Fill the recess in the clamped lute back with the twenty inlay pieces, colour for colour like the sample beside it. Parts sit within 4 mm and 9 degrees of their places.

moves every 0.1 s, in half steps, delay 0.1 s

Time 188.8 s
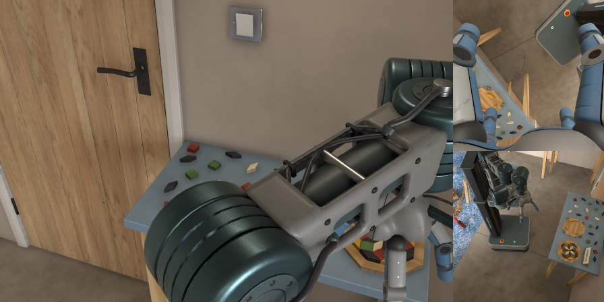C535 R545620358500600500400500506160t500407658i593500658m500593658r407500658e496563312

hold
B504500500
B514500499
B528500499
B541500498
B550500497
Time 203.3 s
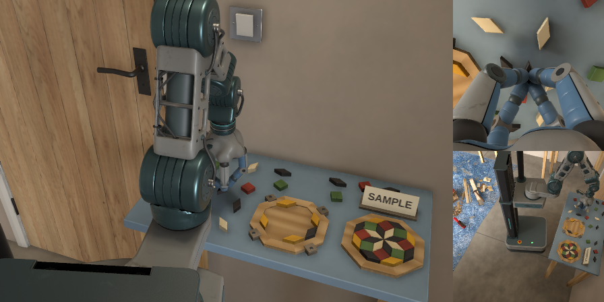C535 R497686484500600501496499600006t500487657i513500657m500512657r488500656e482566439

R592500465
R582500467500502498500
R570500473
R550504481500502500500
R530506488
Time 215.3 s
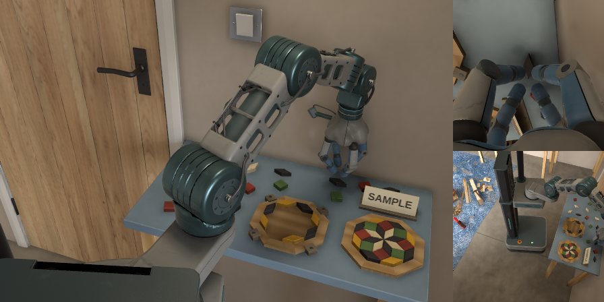C535 R571687501500600500598500519020t500481658i520500658m500519657r480500657e525592454

R500504502
R500524502
R500542502500502500500
R498542502
R498530500t500505500i495500500m500495500r505500500
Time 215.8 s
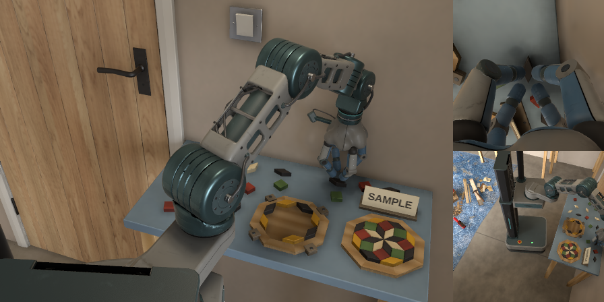C535 R571692501500600500598500519020t500481658i520500658m500519657r480500657e526594455

R500516498
R502506500t500505500i495500500m500495500r505500500
Rt500501500i495500500m500495500r505500500
Rt500503498i496500498m500497498r503500498
Rt500506497i492500496m500492496r508500496
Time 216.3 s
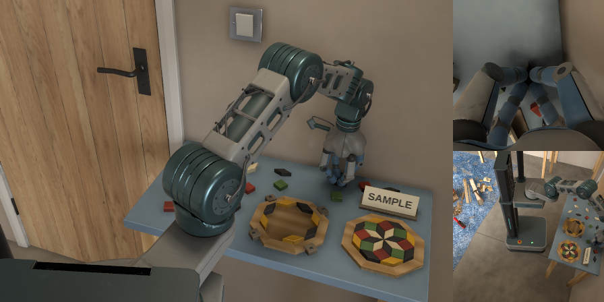C535 R571696502500600500598500518011t500485658i515500658m500514658r485500658e527596456

Rm500493496r507500496
R500500500t500505498i493500496m500493496r507500496
R500486500t500506498i491500496m500492496r509500496
R496470498t500507497i490500495m500490495r510500495
R484458484500502498500i489500494r511500494
R468458466500504500500t500508496i488500494m500488494r512500494
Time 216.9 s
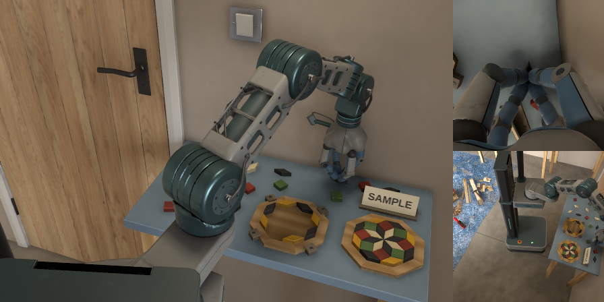C535 R571692501500600500598500518006t500487657i513500657m500512656r487500657e526594456

R451468449500506500500t500509495i487500493m500487493r513500493
R441484437498506500500t500510495i485500492m500486492r514500492
R433494431498506500500t500511494i484500491m500485491r516500491
R433498429498506502500i483500490m500483490r517500490
R433500429498506502500t500512493i482500489r518500489
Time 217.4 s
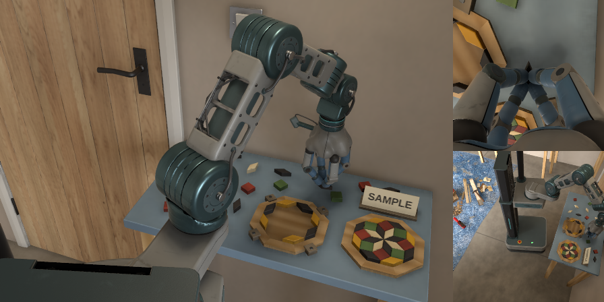C535 R556686486501600501599499513006t500487657i513500657m500512657r487500657e514579447

R433500431t500513493i481500489m500481489r519500489
R433500431498504500500
R433500431500506502500
R433500429500506502500
R433500431498506502500
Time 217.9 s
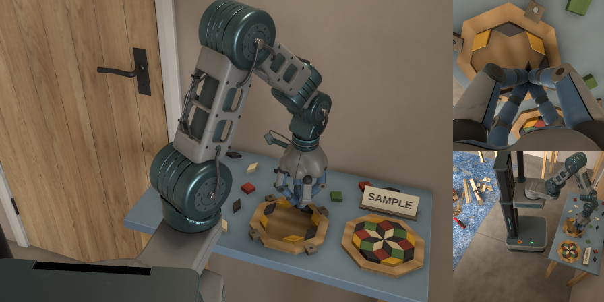C535 R538686467500600501600499508006t500487657i513500657m500512657r487500657e501569436

R439500437498506500500
R449500447498506500500e448488477
R464504462498504502500e462494490
R476506478498504502500e480498498
R492504490
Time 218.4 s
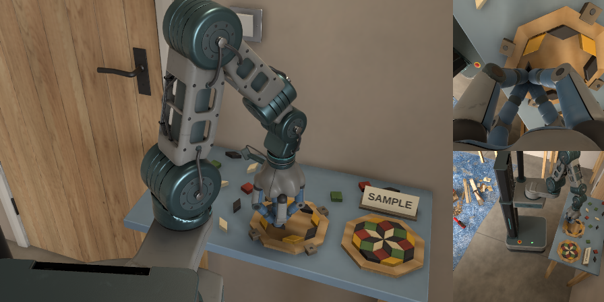C535 R524687453500600501600500504006t500487657i513500657m500512657r487500657e488565428

R498502496
hold
hold
R500510500
R498522500500498500500t500511494i484500491m500484491r516500491
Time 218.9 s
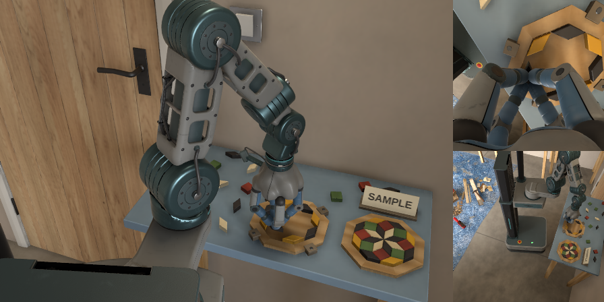C535 R524687453500600500600500503006t500487657i513500657m500512657r487500657e487565428

R498526500t500510495i485500492m500485492r515500492
R500522500t500509495i486500492m500487492r514500492e510510516
R500516500i487500493m500487493r513500493e504508514
R498512500m500488493r512500493e502506510
R500506498t500508496i488500494e498504506
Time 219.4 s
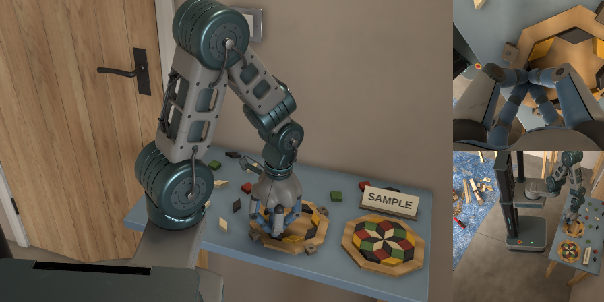C535 R523693453500600500600500504006t500487657i513500657m500512657r487500657e491567432

R498502496m500489494r512500494
Rt500505497i492500495m500492495r508500495
Rt500499499i499500498m500500499r501500499
Rt500496500i504500500m500505500r496500500
Rt500495501i505500501m500506501r495500501
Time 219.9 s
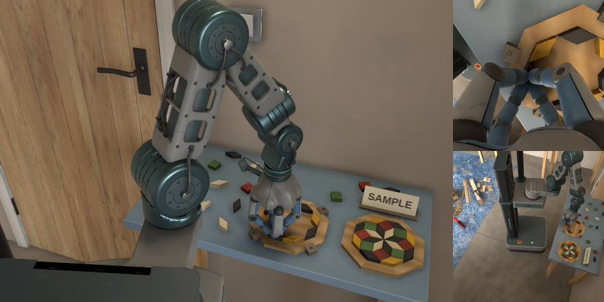C535 R523694452500600500600500504007t500487656i513500656m500513656r487500656e490567432

hold
Rm500502501r498500501
hold
hold
R500486500
R496472502t500494500i506500500m500506500r494500500e464494488
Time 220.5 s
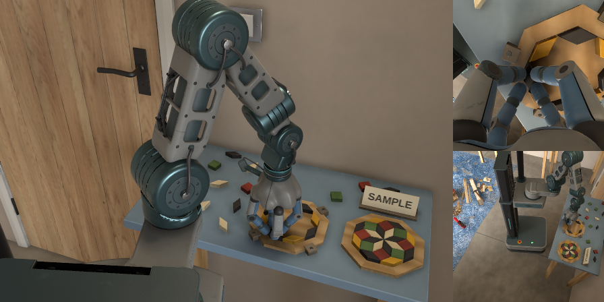C535 R523693452500600500600500504017t500482657i517500657m500518658r482500658e490567432

R476466510500502500500t500491500i510500500m500509500r491500500e442494491
R452468521e430494493
R432480529500504500500i505500500r495500500e426496499
R418492535e426502503
R410498537500504500500e432502501
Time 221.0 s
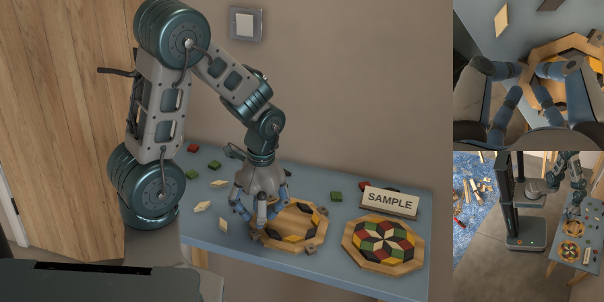C535 R512686457500600500600500502034t500473657i527500657m500526658r474500658e475566430

R412500537e440502499
R412500537500504500500e444502499
R410500537e448502501
R410500537500502500500e452502501
R412500537500504500500
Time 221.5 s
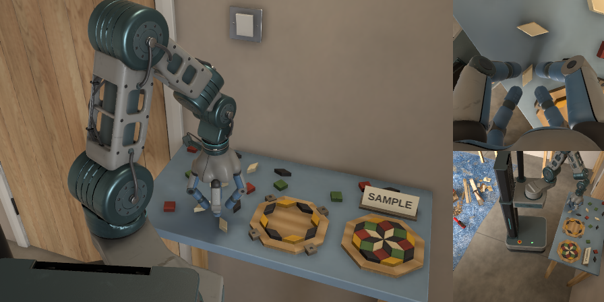C535 R488686467500600500600500499034t500473657i527500657m500527658r473500658e459566430

R412500537
R412500537500502502500
R420500535500504502500
R430500529
R450504521502502500500
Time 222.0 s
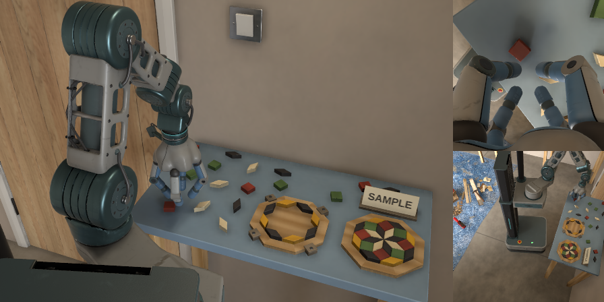C535 R465686477500600499600500495034t500473657i527500657m500527658r473500658e448567432

R470508512500502500500
R488506506
hold
hold
hold
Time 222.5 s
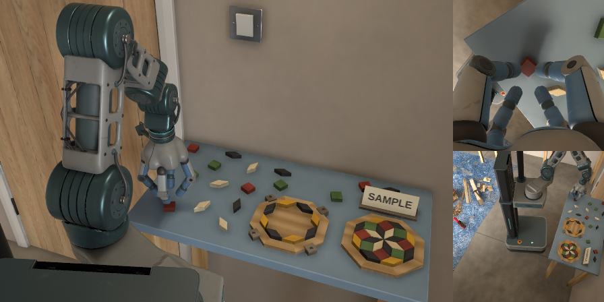C535 R460687479500600499600499494034t500473657i527500657m500527658r473500658e445568434

hold
hold
R500530500502494500500
R500556500502488500500
R500554500500490500500
R500534498t500505500i495500500m500495500r506500500
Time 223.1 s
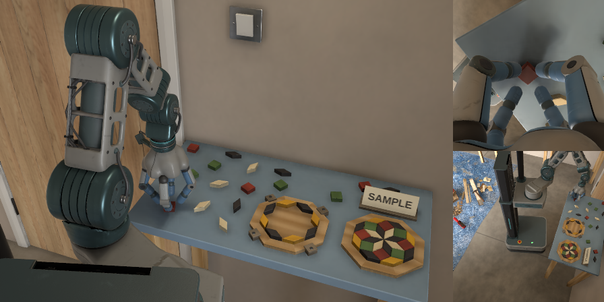C535 R460695479500600500600500499034t500473657i527500657m500527658r473500658e447570438

R500516498
Rt500505500i495500500m500495500
Rt500503499i495500498m500495498r505500498
R500500500t500505497i492500496m500491496r509500496
Rt500507497i489500495m500489495r511500495
hold
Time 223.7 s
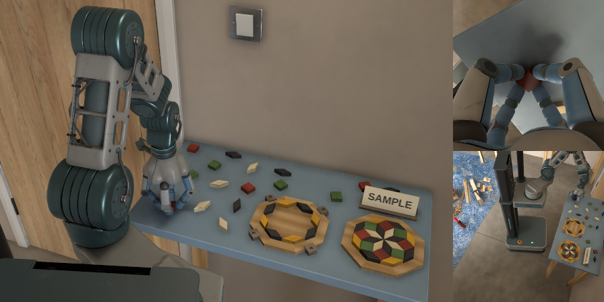C535 R460698479500600500600500500024t500479657i522500657m500522657r479500657e448572442

R500498500t500506497m500489495r511500495
R500484500
R504468500t500506497i489500495
R520456496500494500500
R540454491500488500500
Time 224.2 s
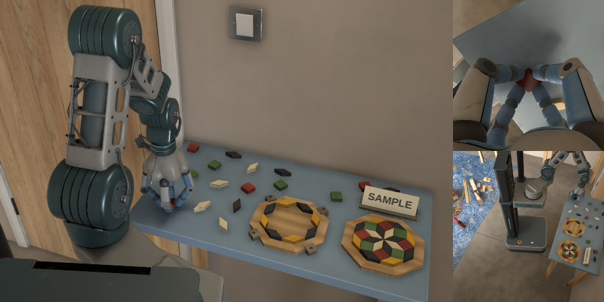C535 R460695479500600500600500500023t500479656i521500657m500521657r479500657e447570439

R570462487500486500500
R592474483500486500500
R604488481498486502500
R606498479498486500500
R606500479500486500500
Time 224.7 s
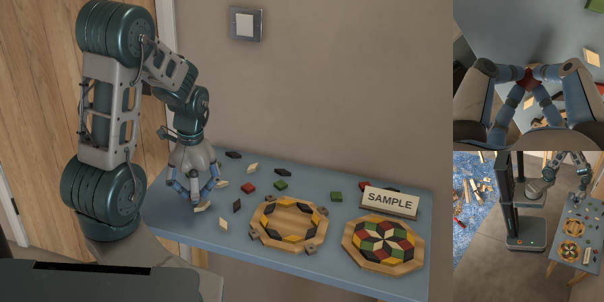C535 R479686475500600501599500512023t500479656i521500657m500521657r479500657e455567433

R606500479500486500500
R606500479500488498500
R606500481500488498500
R604500479500486500500e562516509
R604500479500486500500
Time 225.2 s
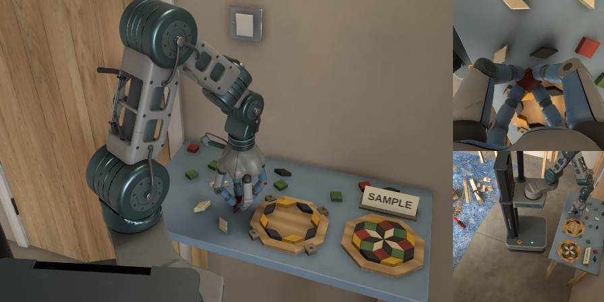C535 R507686469500600501597500525023t500479656i521500657m500521657r479500657e472568436

R590504483500486498500
R574510487500486498500
R548516491500486498500
R526518494500488498500
hold
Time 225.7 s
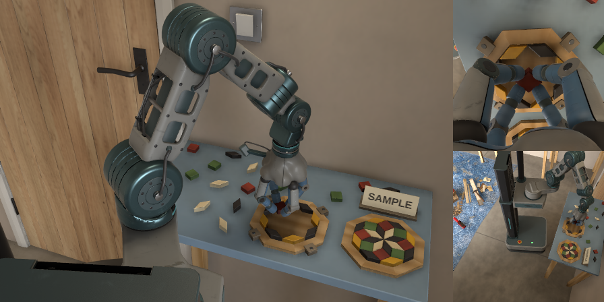C535 R529688465500600500593500537023t500479656i521500657m500521657r479500657e486572437

R502504500500498500500
hold
hold
R500516500t500505498i491500496m500490495r510500495
R498532500t500503499i493500497m500492496r507500496
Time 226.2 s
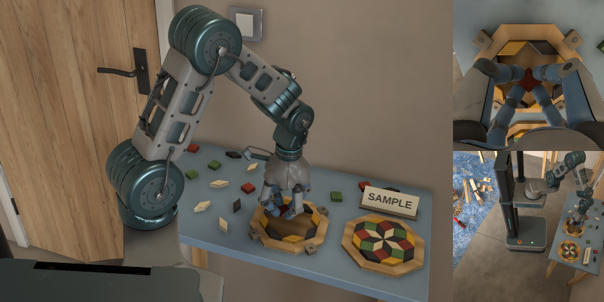C535 R530690465500600500591500540023t500479656i521500657m500521657r479500657e488572438

R498532500t500502499i495500498m500494497r506500497
R498522500t500502500i496500499m500496499r504500499
R498512498t500501500i499500500m500498500r502500500
R500504500t500499500i501500500m500501500r499500500
Rt500497499i503500499m500503499r497500499
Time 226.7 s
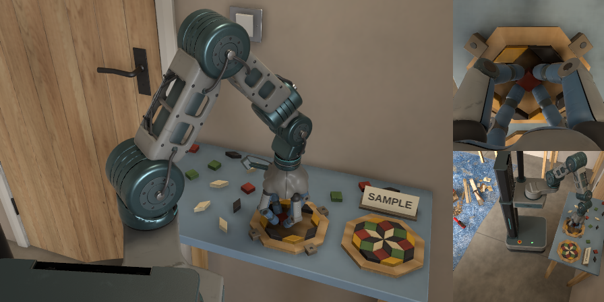C535 R530696465500600500592500540025t500478657i522500657m500522658r478500657e491575440

hold
Rm500502500r498500500
R500498500t500503501i497500501m500497501r503500501
R502486498500500504500t500508501i492500501m500497501r503500501
R502474498502500510500t500503501i497500501m500496501r504500501
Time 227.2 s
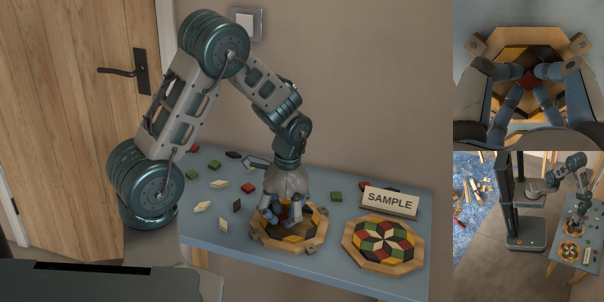C535 R530696465500600500592500540027t500477657i523500657m500523657r477500657e491575440

R506478498506500516500t500505500i495500500m500495500r505500500
R508490498508500522500t500501499i499500499m500498499r502500499
R508500498510500524500t500503499i496500498m500497498r503500498
R506506498508500520500t500499500i500500501m500499500r501500500
R502508500504500512500t500501500i498500500m500497500r503500500
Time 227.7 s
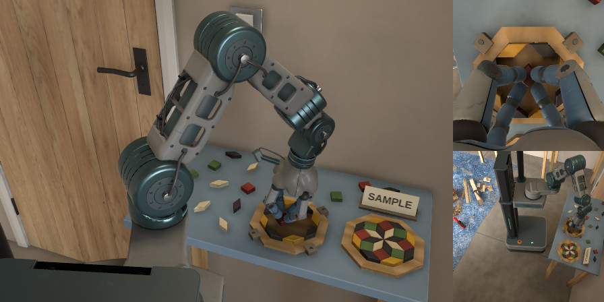C535 R531692464483598507591513541016t500483657i517500656m500518657r482500657e498575437

R498510502m500498500r502500500
R484508506i498500499m500498499r502500499
R472502510t500501500
R464500512
R466502512m500499500
